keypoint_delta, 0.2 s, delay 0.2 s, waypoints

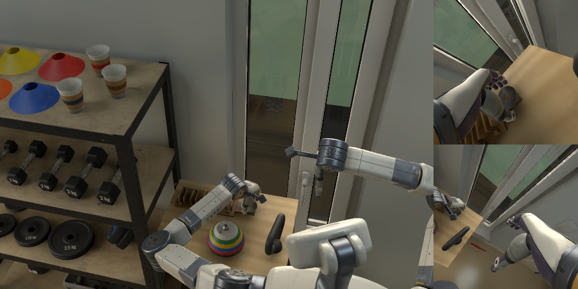R 274 1018 976, 0 100 0, 24 0 97, 96, tips 15 -12 123, 21 106 124, 4 106 125, -13 107 122, -28 104 102. L 91 1378 1195, 1 100 1, -50 1 -86, 70, tips 15 -4 124, 21 -89 125, 4 -89 125, -12 -90 122, -27 -90 109. Base. Camera 1408, -2 67 74, 100 3 0

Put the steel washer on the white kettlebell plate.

R500500500 L500500499506501511494501492t500494500i500506500m500505500r500505500l500504500 B500500500
